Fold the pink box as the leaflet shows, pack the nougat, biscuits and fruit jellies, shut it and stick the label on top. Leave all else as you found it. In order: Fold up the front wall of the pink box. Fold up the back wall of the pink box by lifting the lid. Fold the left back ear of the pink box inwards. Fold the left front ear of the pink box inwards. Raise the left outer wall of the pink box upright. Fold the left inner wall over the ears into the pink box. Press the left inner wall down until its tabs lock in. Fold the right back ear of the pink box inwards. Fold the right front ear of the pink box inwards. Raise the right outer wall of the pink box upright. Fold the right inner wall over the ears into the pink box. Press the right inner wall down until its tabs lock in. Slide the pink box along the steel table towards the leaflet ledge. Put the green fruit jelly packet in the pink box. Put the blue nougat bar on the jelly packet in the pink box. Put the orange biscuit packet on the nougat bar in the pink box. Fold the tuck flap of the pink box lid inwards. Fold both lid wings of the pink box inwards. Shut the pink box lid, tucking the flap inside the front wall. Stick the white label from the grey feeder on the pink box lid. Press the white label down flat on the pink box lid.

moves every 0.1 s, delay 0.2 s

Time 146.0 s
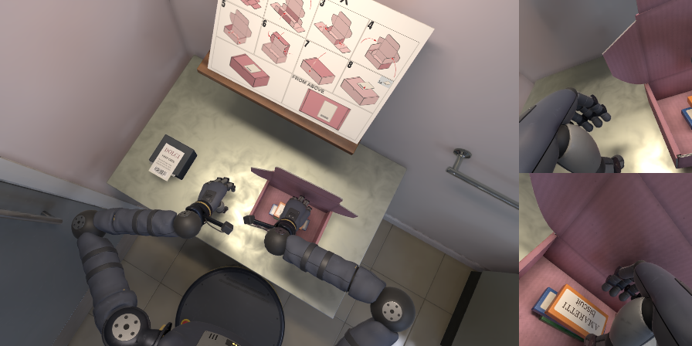C577 R525779277511599495545500589062t515508624i521585626m504585626r487585621l473588609e575704217 L475771290525597499474505404048t515485625i521421626m504422625r487421622l472419610e379749267

R513483488502506506500t500495500l500505498 L527466486505504502500t500498500i500504500m500502500r500502500l500500499
R516488489503509509500 L532462486505504503500t500496500i500504500m500504500r500503500l500504500
R518494491504511511500 L534463488504504503500t500497500i500505500m500504500
R519497492504511512500 L537465491504504502500t500496500i500504500m500505500e551475517
R518497491504511512500 L540468495504503502500t500497499i500504499m500501499r500502500e544464515
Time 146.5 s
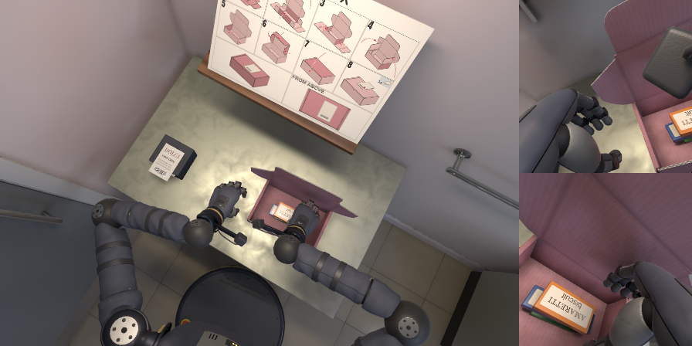C577 R531771272500600498554501584079t515499624i521594626m504594626r487595622l473595607e584703207 L488755284521598505467512406031t515476624i521431626m504430625r487430622l472427609e401743278

R518497491504512512500 L542469496503503502500t501492498i499506498m500502499e541457511
R518498491504512512500 L543469498503503501500t500499500i500501500m500501500e539459506
R518498491504511512500 L542469500503502501500t500496499i500502500m500501500e541467502
R518498491504511511500 L540470503503502501500t500493498i500503499m500503499e538473498
R518498491504512511500 L535472512503503501500t500502501i500498500m500501500e531478496
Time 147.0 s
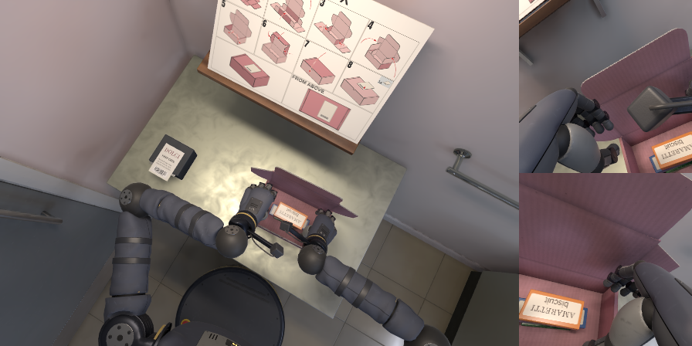C577 R540769268478597509570509571079t515499624i521594626m504594626r487595622l472595607e595707192 L510737282518598510462516409021t515471623i521436625m504433625r487433622l472431610e425723283

R518498491504512512500 L529476522504503501500m500500501
R517498492504511512500 L523483530504503501500
R517498492504511512500 L517492532
R517498491503512512500 L510499525501501500500
R516499491503512511500 L505502514
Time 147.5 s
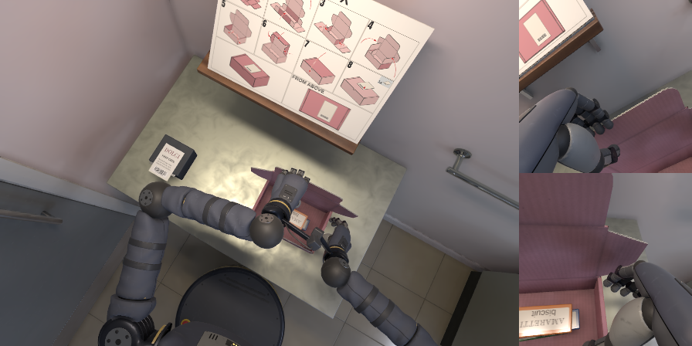C577 R550768263461589523581521555079t515499624i521594626m504594626r487595622l472595607e602713176 L527725292515598515456520412023t515472624i521434625m504434625r487433622l472431610e437715280

R515504492504510510500 L502502506
R513512493504508509500e504508478
R508525495502506506500
R503535498
R501533500500501501500
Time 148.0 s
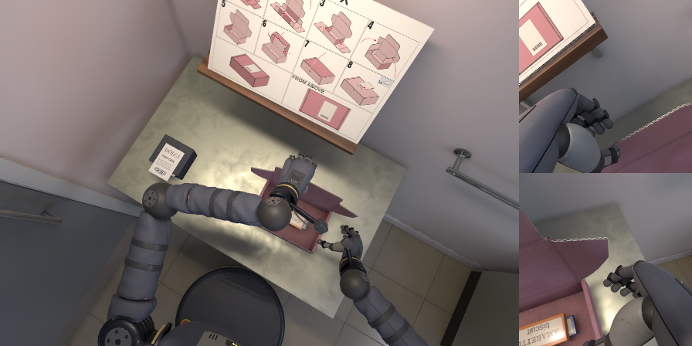C577 R557771260450578537584534541079t515499624i521594626m504594626r487595622l472595607e605718165 L530725297515598515456520413023t515472624i521434625m504434625r487433622l472431610e438716280

R500524500
R500512500
hold
hold
hold
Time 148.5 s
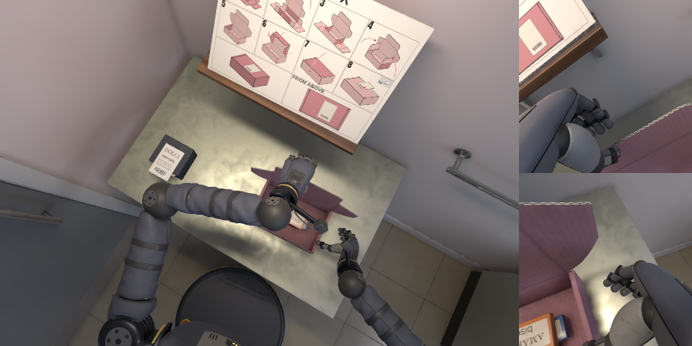C577 R558784259449577538585536540079t515499624i521594626m504594626r487595622l472595607e605722165 L530725297515598515456521413023t515472624i521434625m504434625r487433622l472431610e438716280

R500502500 L500505500501500500500t500495500i500503500m500505500r500504500l500505500
R500506499 L500510499501500499500i500504500r500505500l500506500
R499510499 L499517499501500499500t500495500m500506500r500505500l500506500
R499512500 L499521499502500499500t500495500i500504500m500506500r500505500l501506500
R499512500 L499518499t500496500i500504500m500506500r500505500l501506500e495507501
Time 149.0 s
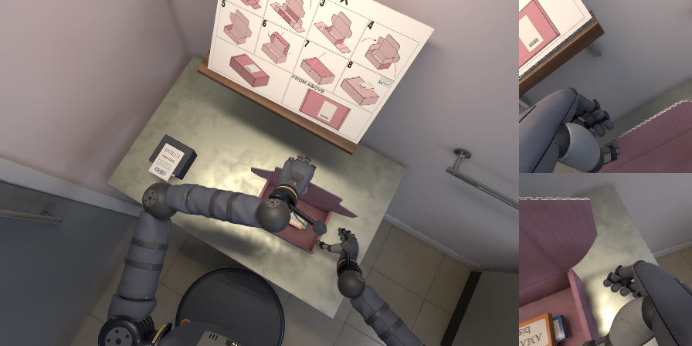C577 R558786259449577538585536540079t515499624i521594626m504594626r487595622l472595607e605723166 L530729297516597517456522413015t515468624i521437625m504438626r487438622l472437610e437719281

R500510499e499501503 L499511499501500499500t500495500m500506500r500505500l500506500
R500508499 L500505499t500495500i500504500m500506500r500506500l500506499
Rt496503501 Lt500495500i500504501m500506500r500505500l500505499
Rt495504501 Lt500499500i500504501r500505500l500501500
Rt493505501 Lt500500499i500506500m500501499
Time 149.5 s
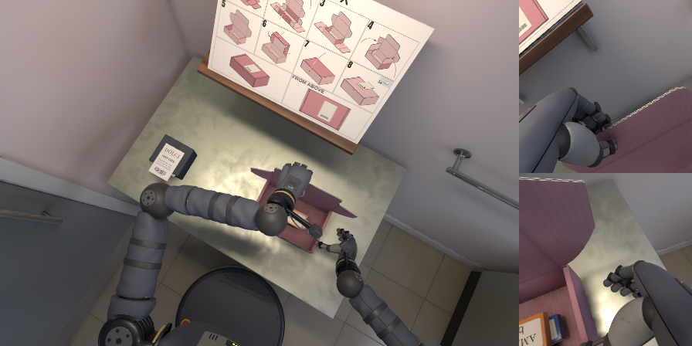C577 R558789259449577539584536540083t519496624i521594626m504594626r487595622l472595607e605724166 L529735297517597519456524413002t515463625i521443626m504447626r487446622l472445609e435721281

R499505500t492506501 Lt500494498i500503498m500503498r500506500l501501500
Rt492507501 L500501501t501487496i500505497m500504498r500502499
Rt491508501 Lt502481494i499506497m501506498r501503499
Rt491508500 Lt502479493r501505498l500501499
Rt490508500 Lt502481493i499507498m501506497r501505498l500502499
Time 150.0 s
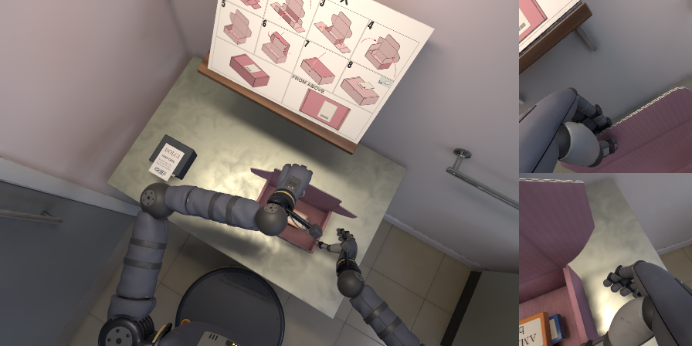C577 R558789259448576539584537540082t518496624i521594626m504594626r487595622l472595607e605724166 L529735296517597518456524413000t515461624i521447625m504448626r487447623l472445610e435721281

Rt490509500 Li500507497
Rt490509500 L500501502r501506497l501501500
Rt489509500 L500501503l501501500
Rt489510500
hold
Rt489510500
Rt488510500
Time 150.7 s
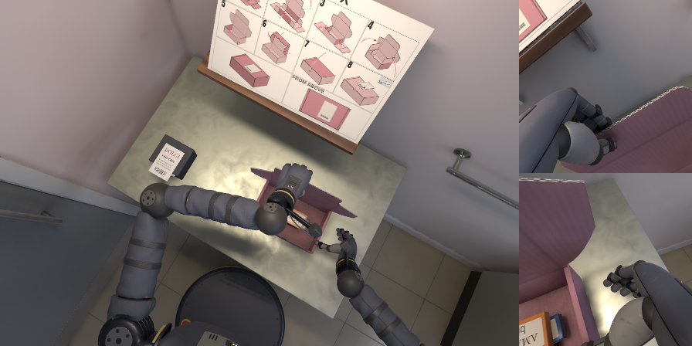C577 R557789259448576539584537540081t517498624i521594626m504594626r487595622l472595607e605724166 L529735297517597518456524414000t516461625i521448625m504448626r487448623l473445609e434721281

Rt488511500 L499501501502499499500
L499502500505499498500
Rt488511500 L498503498509500496500
L497505496514500493500
Rt488511500 L496506496516499492500
Rt488511500 L496507495517499492500
